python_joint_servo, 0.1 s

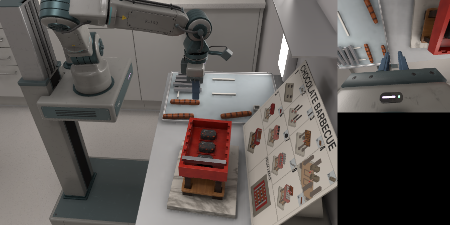R joints -99 -46 -98 106 -48 74 18, 479 -205 1034, 0 0 -100, -4 -100 0, 22. Torso joints 523. Base. Camera 521 -1031 1637, -12 76 -63, 99 12 -5
arm.servo_j([-1.733, -0.810, -1.706, 1.843, -0.846, 1.291, 0.310])
arm.gripper.move(0.022)
torso.move(0.523)
base.move(0.000, 0.000, 0.000)

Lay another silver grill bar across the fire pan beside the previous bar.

arm.servo_j([-1.765, -0.764, -1.683, 1.965, -0.824, 1.218, 0.429])
